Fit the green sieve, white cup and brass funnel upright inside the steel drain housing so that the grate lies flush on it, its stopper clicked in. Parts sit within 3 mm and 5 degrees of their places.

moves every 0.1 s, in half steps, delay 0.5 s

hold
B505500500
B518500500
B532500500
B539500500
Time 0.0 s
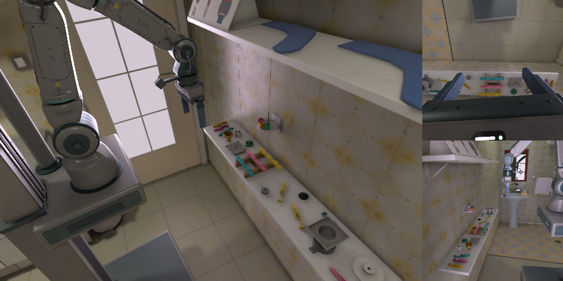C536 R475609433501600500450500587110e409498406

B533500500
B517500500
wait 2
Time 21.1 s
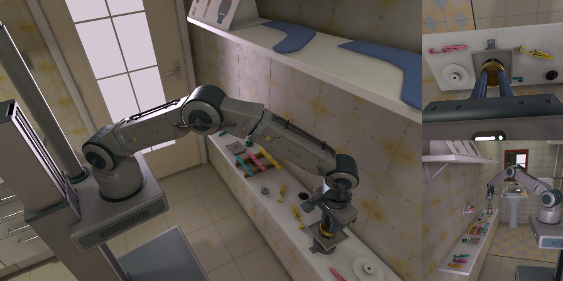C536 R570669361507600503459500591020e490573382

R503506503
R505512505
R505514505
R501510502
R498504499
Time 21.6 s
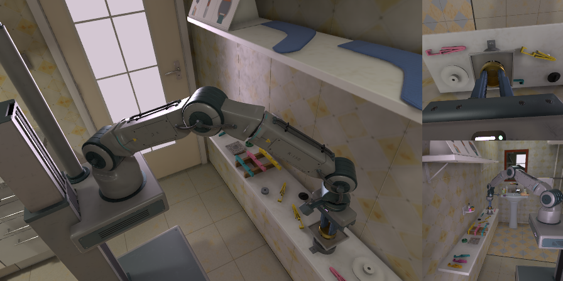C536 R570671361507600503459500591020e490573382

R495502497498500501500
R498504499496500507500
R500506500493500514500
R501506502495500512500
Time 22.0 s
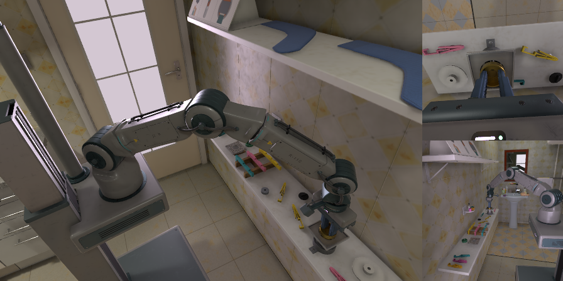C536 R571673362507600503459500591020e491575382

R500502500
hold
hold
hold
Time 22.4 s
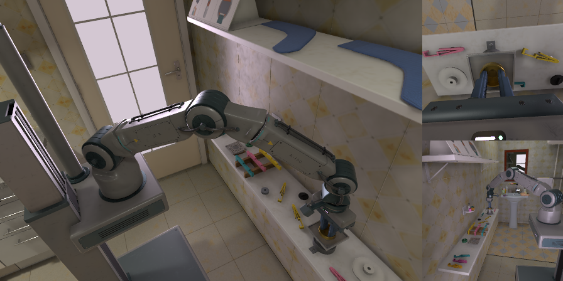C536 R570674361502600501459500591020e493578383

hold
R500510500
R500520500
R500524500
R500516500
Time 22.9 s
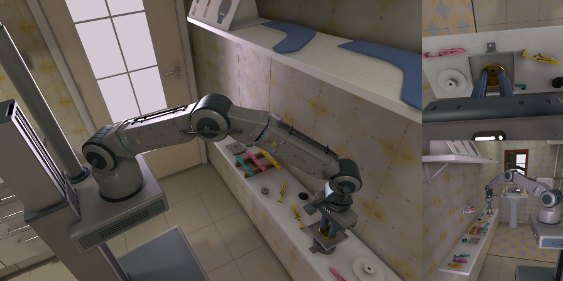C536 R570675361500600500459501591020e493579384

R500510500
hold
hold
R501500502500500500490
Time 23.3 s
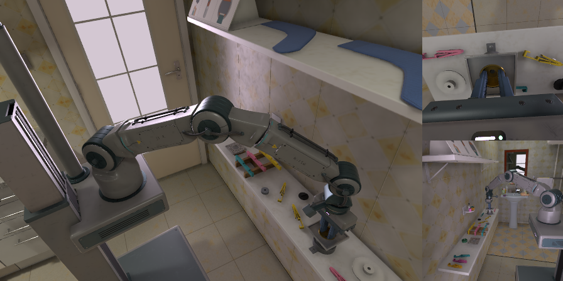C536 R570678361500600500459500591020e494580384

R501500502500500500490
R500500500500500500491
hold
R500498500
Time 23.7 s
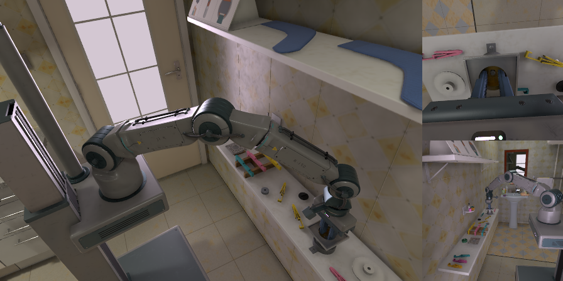C536 R570679361500600499459501591020e494582384

R500488500
R498472501
R496446501
R491428506
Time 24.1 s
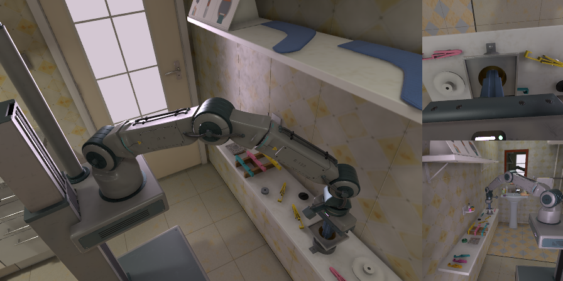C536 R571679362500600499459501591000e494582384

R467432523
R439452543
R420472560502500499500
R417486571
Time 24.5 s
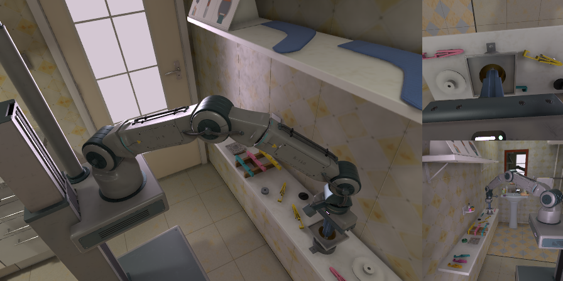C536 R570674362500600499459501591000e493578384

R424496580
R432502588499500498500
R440504594
R445506597502500499500
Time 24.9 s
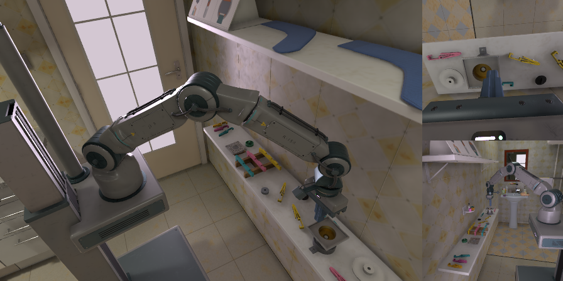C536 R560663369501600500459501591000e485561389

R451508599502500499500
R454508601
R454508603502500499500
R454510603502500499523
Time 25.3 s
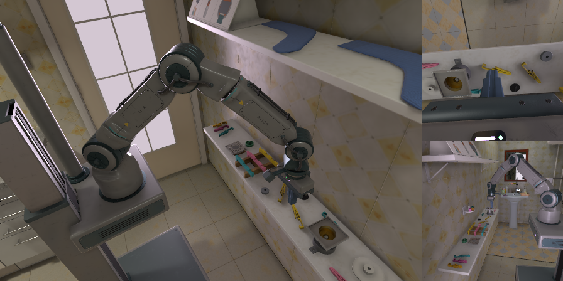C536 R547663384503600500459501591000e479550395

R456510600501500498500
R456510602
R456508602
R456508602
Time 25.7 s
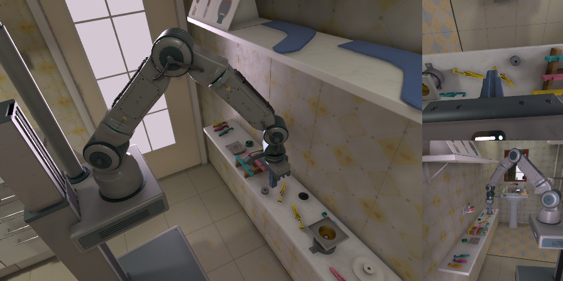C536 R537664405503600501460501591000e473544405

R458510602501500498500
R458510602
R465510604
R472512606502502499500
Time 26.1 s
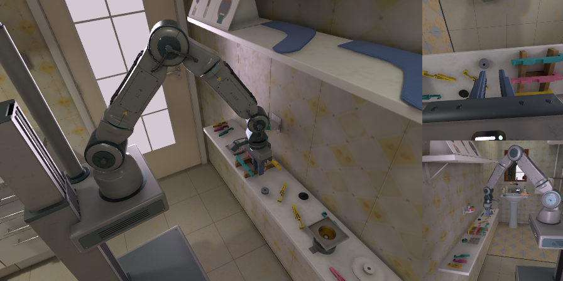C536 R526667429505600501460500591023e468540419

R483512608
R495512609501500498500
R512514609
R528514606
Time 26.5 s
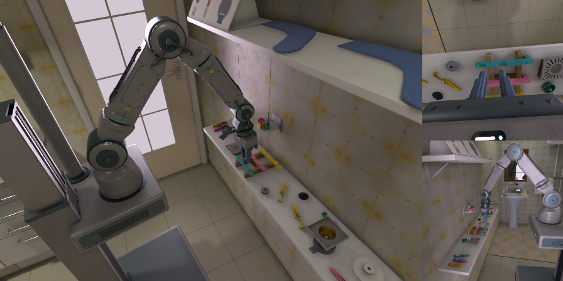C536 R518669451506600502460500592023e464540431

R543514601
R549516595
R548530583
R540542566501500498500
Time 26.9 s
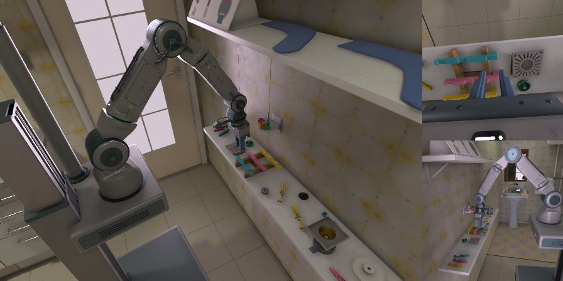C536 R517671473507600503460500592023e463545445

R525542539
R510532516
R502518501
hold
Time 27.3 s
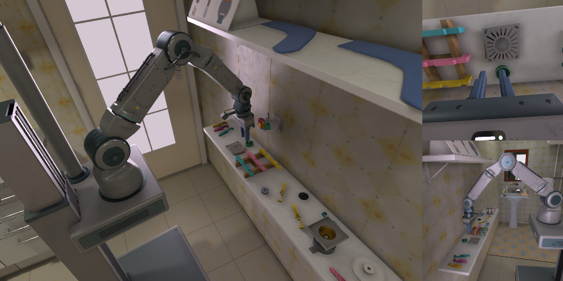C536 R525674491507600503460500592023e466554453

hold
hold
R500510500
R499522498
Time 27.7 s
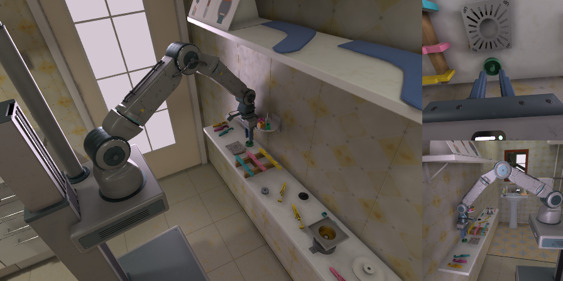C536 R529682498508600503460500592023e470565459

R499526498
R500520500
R500512500
hold
hold
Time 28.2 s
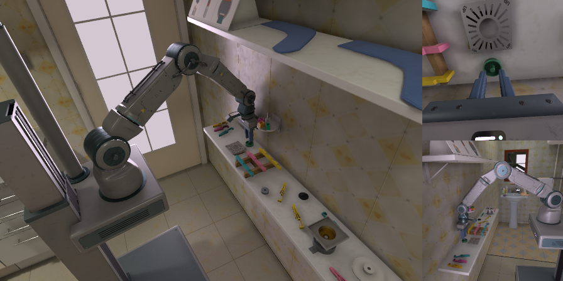C536 R529683498508600503460500592023e471565460

R500498500
hold
hold
R500500500501500502484
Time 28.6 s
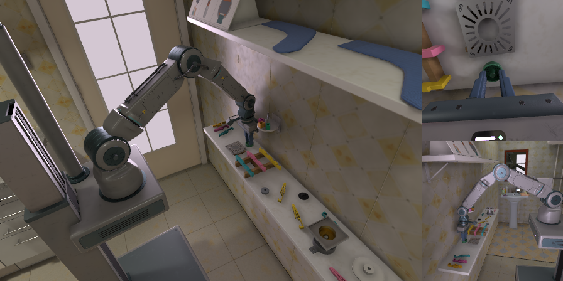C536 R529687498508600503460500592023e472568460

hold
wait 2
R500494500
R500480500
R499456496
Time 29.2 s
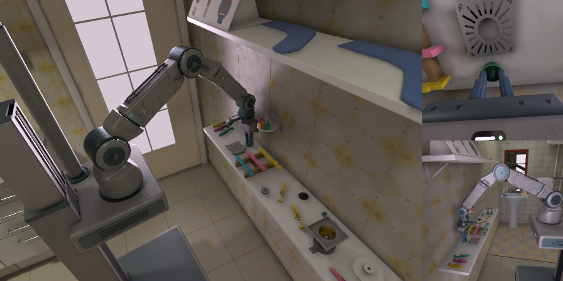C536 R529687498507600504460500592009e472568460

R496432493
R485428473
R467442443
R453464415
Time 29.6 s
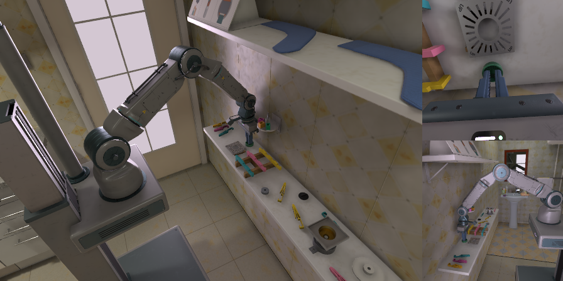C536 R529686498507600503460500592009e472567460

R446478404
R453488399
R466490393
R485490386
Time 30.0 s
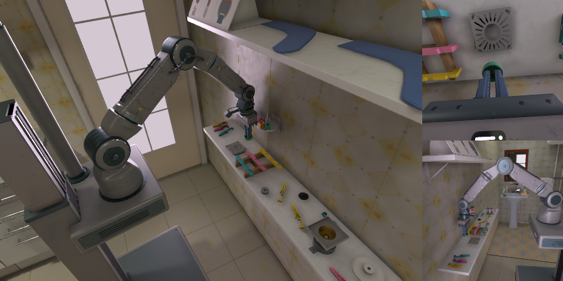C536 R527674494507600504460500592009e468559457

R501490386
R516492386
R529494389
R536496392
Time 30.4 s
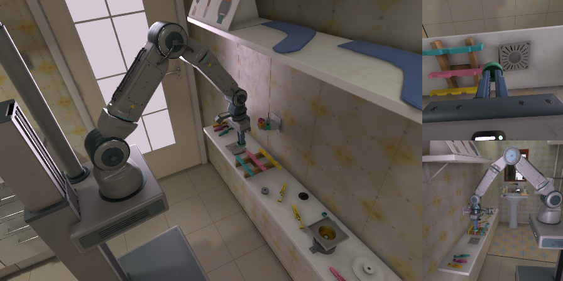C536 R516670471507600504460499592009e462544442

R543496394
R545494395
R547494393
R547496393
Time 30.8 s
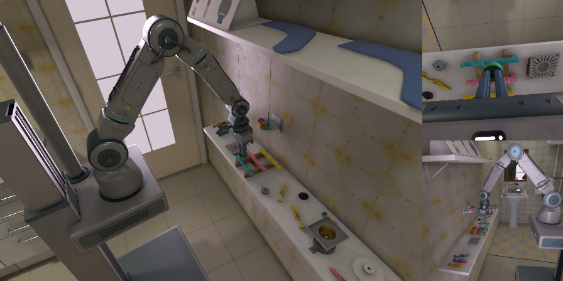C536 R518668451507600504460499592009e463540432

R547496395
R547496395
R547496395499500498500
R547496395
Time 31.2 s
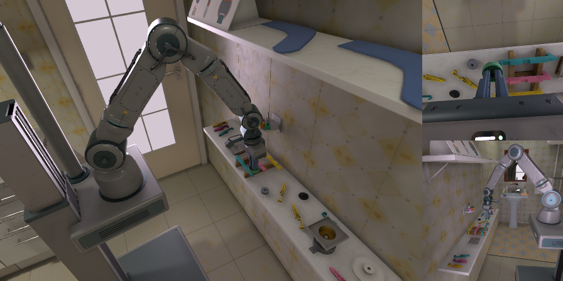C536 R528667426507600503460500592009e469540416

R550496396
R554496397
R559498400
R567502406
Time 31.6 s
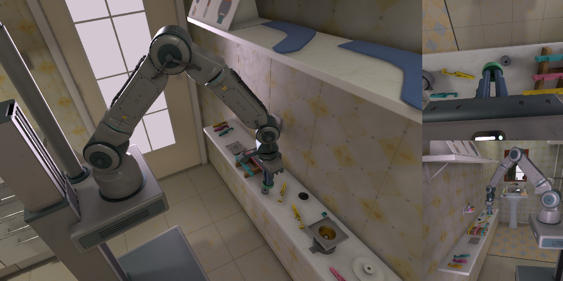C536 R537666404507600503460500592009e473543403

R574504413
R579506424
R580508434
R568512451
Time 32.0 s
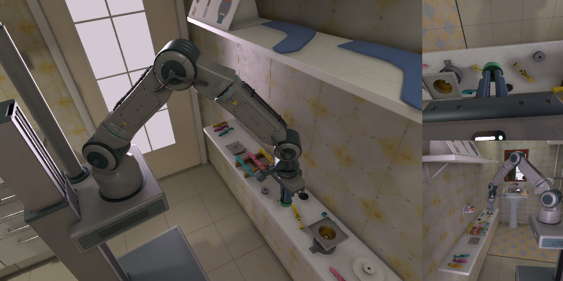C536 R547665385507600503460500592009e476548395

R546516470
R523512486
R509506496
hold
